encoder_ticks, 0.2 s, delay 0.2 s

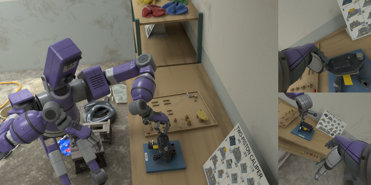R joints 130 42 -65 111 -88 81 -156, 482 -55 1089, 0 1 -100, 67 74 1, 96, tips 15 -12 123, 21 106 124, 4 106 125, -13 107 122. L joints -20 123 48 116 72 -99 130, 484 355 942, 2 5 -100, -22 -97 -6, 5, tips 13 -36 124, 23 -54 125, 7 -59 125, -10 -43 56. Torso joints 344. Base. Camera 1479 -371 2014, -71 43 -55, 56 83 -7
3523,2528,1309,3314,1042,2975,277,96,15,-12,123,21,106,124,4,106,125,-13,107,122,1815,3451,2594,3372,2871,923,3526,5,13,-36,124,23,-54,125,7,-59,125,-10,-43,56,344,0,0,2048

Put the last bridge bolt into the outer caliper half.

3522,2528,1309,3313,1042,2974,276,96,15,-12,123,21,106,124,4,106,125,-13,107,122,1937,3202,2531,3497,2701,1193,2971,0,14,-51,119,23,-51,124,5,-46,119,-10,-43,56,344,0,0,2048
